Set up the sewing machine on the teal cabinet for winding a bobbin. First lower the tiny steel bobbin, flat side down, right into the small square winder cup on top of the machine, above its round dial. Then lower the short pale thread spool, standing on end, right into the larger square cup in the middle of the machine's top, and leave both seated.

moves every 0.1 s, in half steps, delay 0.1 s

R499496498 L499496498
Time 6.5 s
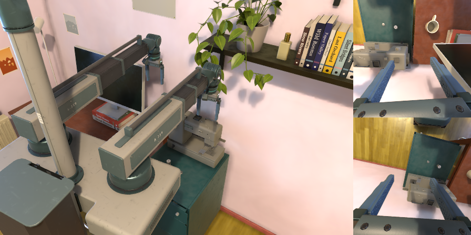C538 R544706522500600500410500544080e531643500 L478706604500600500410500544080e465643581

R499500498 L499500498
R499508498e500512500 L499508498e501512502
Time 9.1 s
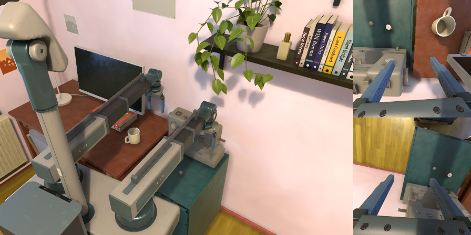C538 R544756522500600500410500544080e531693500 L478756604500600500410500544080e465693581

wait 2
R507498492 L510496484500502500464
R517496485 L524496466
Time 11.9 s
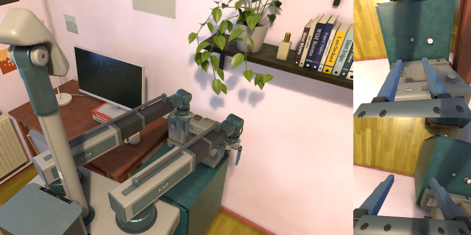C538 R572761500500600500410500544080e554698482 L517761552500600500417500556044e498698535

R499544498e500544500 L497544499e500544500
R497552499e500544500 L497552499e500544500
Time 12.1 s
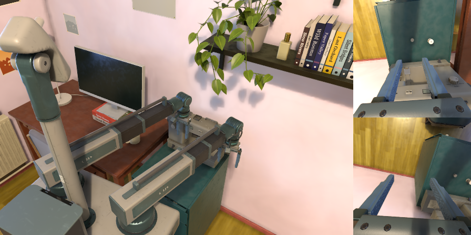C538 R572766500500600500410500544080e554703482 L517766552500600500417500557044e498703535

R497556499e500544500 L497556499e500544500
R497552499e500544500 L497552499e500544500
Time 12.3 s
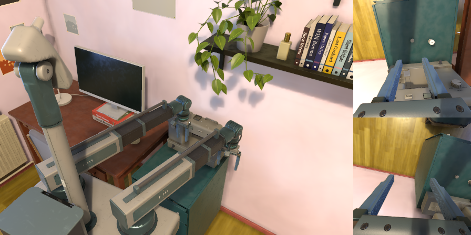C538 R572771500500600500410500544080e554708482 L517771552500600500418500557044e498708535

R497554499e500544500 L497554499e500544500
R499556498e500544500 L499556498e500544500
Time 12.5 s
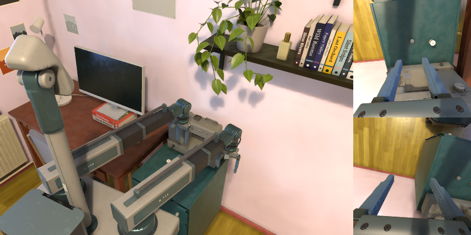C538 R572776500500600500410500544080e554713482 L517776552500600500417500557044e498713535

R499554498e500544500 L500554500e503544501
R499554498e500544500 L500554500e501544502
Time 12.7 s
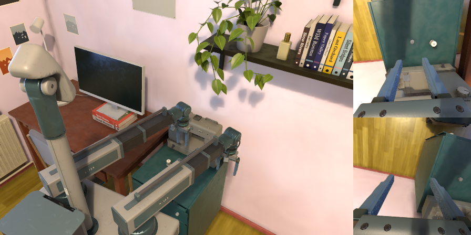C538 R572781500500600500410500544080e554718482 L517781552500600500417500557044e498718535

R497554499e500544500 L497554499e500544500
R498554501e500544500 L497554499e500544500
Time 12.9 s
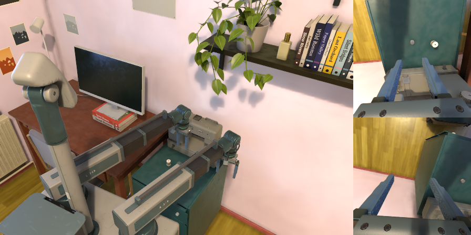C538 R572786500500600500410500544080e554723482 L517786552500600500418500557044e498723535

R498554501e500544500 L497554499e500544500
R499554498e500544500 L499554498e500544500
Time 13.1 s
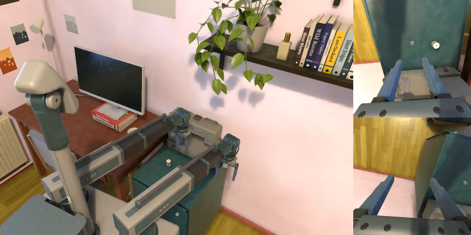C538 R572791500500600500410500544080e554728483 L517791552500600500418500557044e498728535

R499554498e500544500 L499554498e500544500
R497554499e500544500 L499554498e500544500
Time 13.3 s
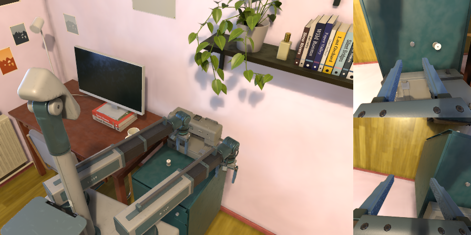C538 R572796500500600500410500544080e554733482 L517796552500600500417500557044e498733535

R497554499e500544500 L497554499e500544500
R497554499e500544500 L497554499e500544500
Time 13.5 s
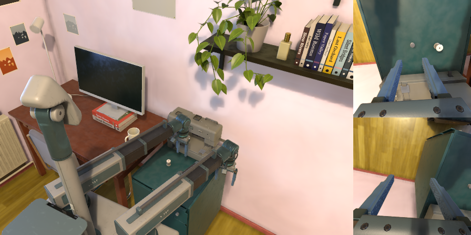C538 R572801500500600500410500544080e554738483 L517801552500600500417500557044e498738535

R499554498e500544500 L497556499e500544500
R499554498e500544500 L500554500e500544500
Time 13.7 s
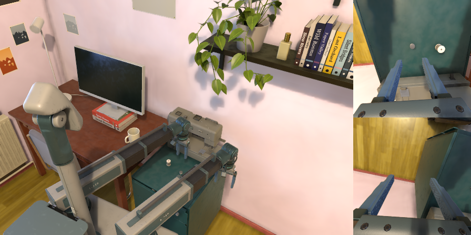C538 R572806500500600500410500544080e554743482 L517806552500600500418500557044e498743535

R499554498e500544500 L500554500e500544500
R498552501e500544500 L497552499e500544500
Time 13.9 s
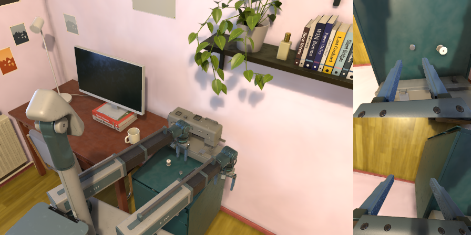C538 R572811500500600500410500544080e554748482 L517811552500600500417500557044e498748536

R498552501e500544500 L497554499e500544500
R497554499e500544500 L497554499e500544500
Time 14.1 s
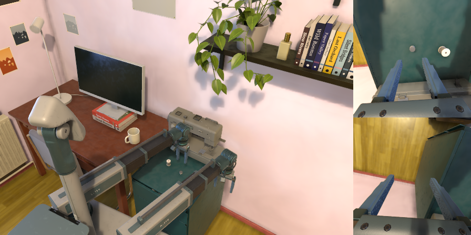C538 R572816500500600500410500544080e554753483 L517816552500600500418500557044e498753535

R499554498e500544500 L499554498e500544500
R499552498e500544500 L499552498e500544500
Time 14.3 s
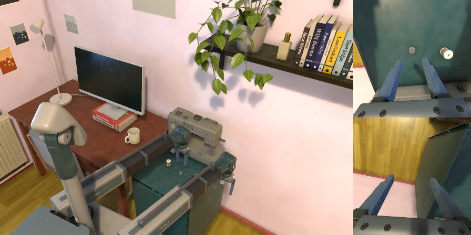C538 R572821500500600500410500544080e554758483 L517821552500600500417500557044e498758535

R499546498e500544500 L500546500e500544500
R497538499e500540500 L498538501e500540500
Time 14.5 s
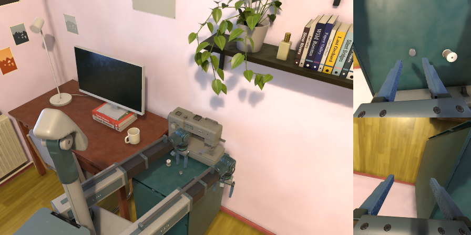C538 R572826500500600500410500544080e554763482 L517826552500600500417500557044e498763535

R498524501e500528500 L497524499e500528500
R500510500e500514500 L499510498e500514500
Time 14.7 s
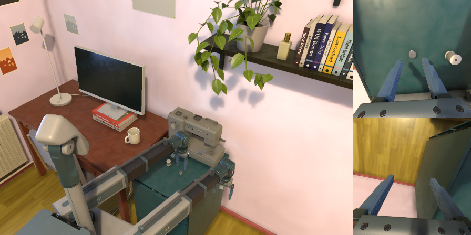C538 R572830500500600500410500544080e554767483 L517830552500600500417500557044e498767535

R499502498 L499502498
hold
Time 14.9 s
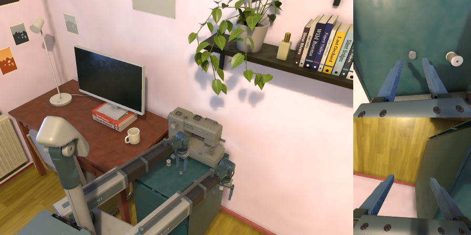C538 R572830500500600500410500544080e554767483 L517830552500600500417500557044e498767535

hold
hold
R498500501 L498500501
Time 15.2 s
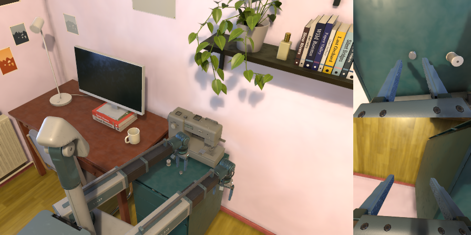C538 R572830500500600500410500544080e554767482 L517830552500600500418500557044e498767535

R498514501e500518500 L498514501e500518500
R499530498e500534500 L499530498e500534500
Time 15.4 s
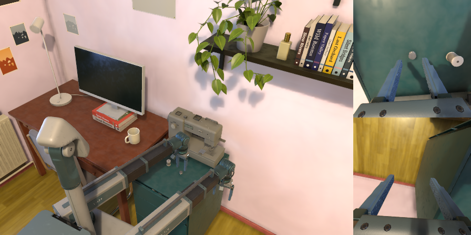C538 R572832500500600500410500544080e554769483 L517832552500600500417500557044e498769536

R499540498e500542500 L499540498e502542499
R499536498e500538500 L499536498e500538500
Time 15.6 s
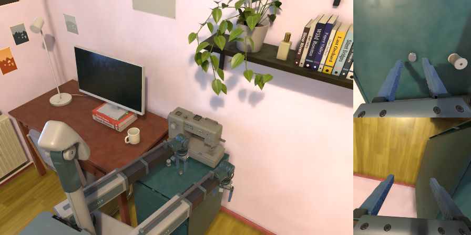C538 R572836500500600500410500544080e554773482 L517836552500600500417500557044e498773535

R497520499e500524500 L497520499e500524500
hold
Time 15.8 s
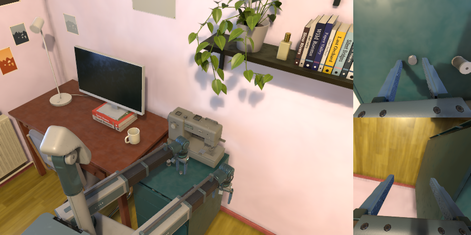C538 R572839500500600500410500544080e554776482 L517839552500600500417500557044e498776535

hold
R500496500 L500496500
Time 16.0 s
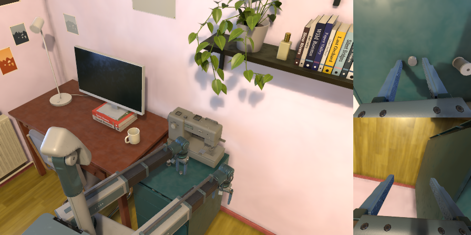C538 R572839500500600500410500544080e554776482 L517839552500600500418500557044e498776535

hold
hold
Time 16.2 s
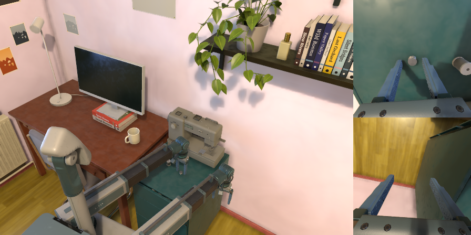C538 R572839500500600500410500544080e554776483 L517839552500600500417500557044e498776535

L499496498500500500470
hold
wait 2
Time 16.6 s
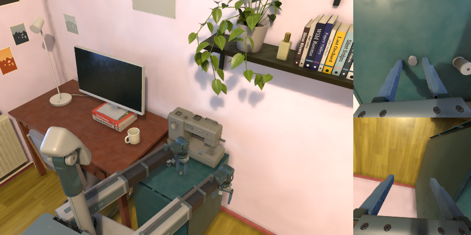C538 R572839500500600500410500544080e554776483 L517839552500600500417500557044e498776535

hold
hold
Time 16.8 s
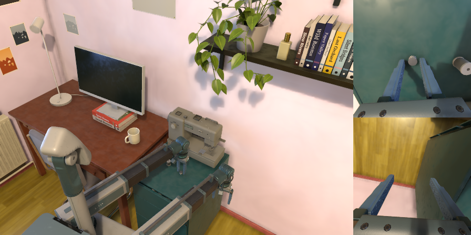C538 R572839500500600500410500544080e554776483 L517839552500600500417500557019e498776535

hold
hold
L498496501500500500492
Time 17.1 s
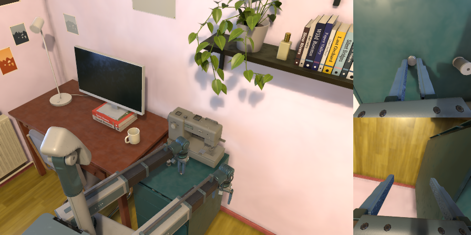C538 R572839500500600500410500544080e554776483 L517839552500600500417500557018e498776535

hold
hold
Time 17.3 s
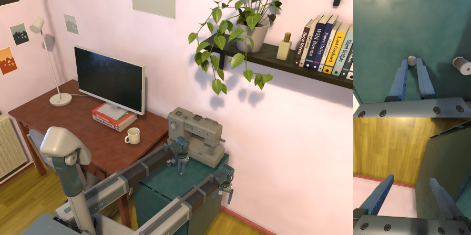C538 R572839500500600500410500544080e554776483 L517839552500600500417500557018e498776536

L499496498500500500504
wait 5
R499494498
R499490498e500492500 L497490499e497492499
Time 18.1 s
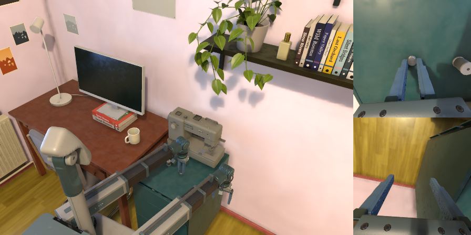C538 R572839500500600500410500544080e554776483 L517839552500600500418500557018e498776536

R499480498e500484500 L497480499e497484499
R497472499e500474500 L497472499e499474498
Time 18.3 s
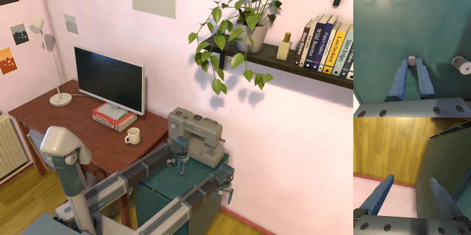C538 R572838500500600500410500544080e554775482 L517838552500600500418500557018e498775536

R498464501e500468500 L500464500e500468500
R498458501e500460500 L500458500e500460500
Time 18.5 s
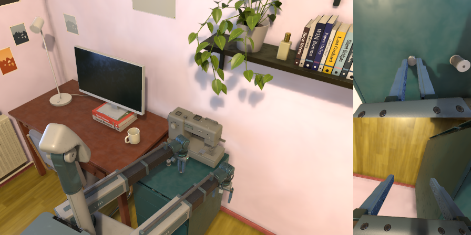C538 R572834500500600500410500544080e554771483 L517834552500600500418500557018e498771536

R499450498e500458500 L499450498e499458498
R499444498e500456500 L497444499e499456498
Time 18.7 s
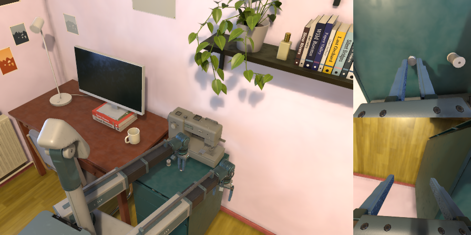C538 R572830500500600500410500544080e554767483 L517830552500600500418500557018e498767536

R499438498e500456500 L497438499e499456498
R497438499e500456500 L500440500e499456498
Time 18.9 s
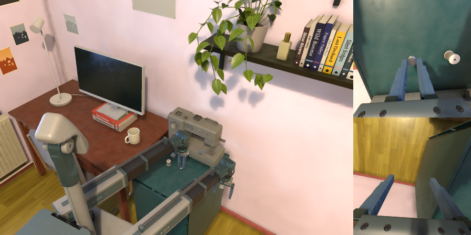C538 R572825500500600500410500544080e554762482 L517825552500600500418500557018e498762536

R497438499e500456500 L500438500e499456498
R500440500e500456500 L499440498e499456498
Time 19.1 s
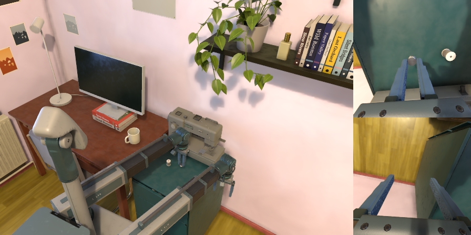C538 R572820500500600500410500544080e554757482 L517820552500600500418500557018e498757536

R500440500e500456500 L497440499e497456499
R499438498e500456500 L497438499e497456499
